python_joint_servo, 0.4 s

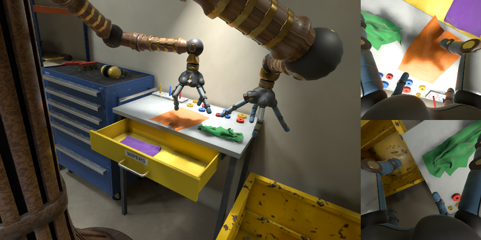R joints 45 67 -94 80 71 -82 4, 743 -277 947, -4 5 -100, 84 54 -1, 123, tips 0 -77 179, 146 0 157, 0 66 179, -143 0 160. L joints 30 60 -91 95 59 -91 57, 651 41 963, 1 0 -100, -99 14 -1, 126, tips 0 77 179, 146 0 158, 0 -68 179, -145 0 159. Torso joints 508. Base. Camera -140 -637 1342, 67 62 -41, 70 -71 8
right.servo_j([0.788, 1.165, -1.645, 1.388, 1.237, -1.430, 0.065])
right.gripper.move(0.123)
right.move_thumb(0.000, -0.077, 0.179)
right.move_index(0.146, 0.000, 0.157)
right.move_middle(0.000, 0.066, 0.179)
right.move_ring(-0.143, 0.000, 0.160)
left.servo_j([0.531, 1.039, -1.590, 1.662, 1.028, -1.593, 0.989])
left.gripper.move(0.126)
left.move_thumb(0.000, 0.077, 0.179)
left.move_index(0.146, 0.000, 0.158)
left.move_middle(0.000, -0.068, 0.179)
left.move_ring(-0.145, 0.000, 0.159)
torso.move(0.508)
base.move(0.000, 0.000, 0.000)

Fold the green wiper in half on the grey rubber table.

right.servo_j([0.764, 1.157, -1.648, 1.367, 1.256, -1.412, 0.058])
right.gripper.move(0.090)
right.move_thumb(0.000, -0.061, 0.179)
right.move_middle(0.000, 0.046, 0.179)
right.move_ring(-0.147, 0.000, 0.157)
left.gripper.move(0.093)
left.move_thumb(0.000, 0.061, 0.179)
left.move_index(0.146, 0.000, 0.157)
left.move_middle(0.000, -0.048, 0.179)
left.move_ring(-0.146, 0.000, 0.158)
